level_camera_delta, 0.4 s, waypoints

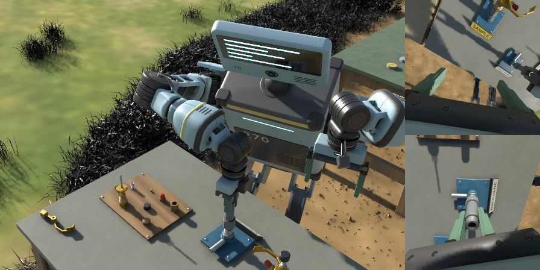R 96 940 968, 0 100 0, 50 0 86, 24. L 328 749 852, 0 100 0, -90 0 43, 110. Base. Camera 1914, 1 58 81, 100 -2 0

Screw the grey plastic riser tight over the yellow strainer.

R500512501500446500476 L500500500 B500500500
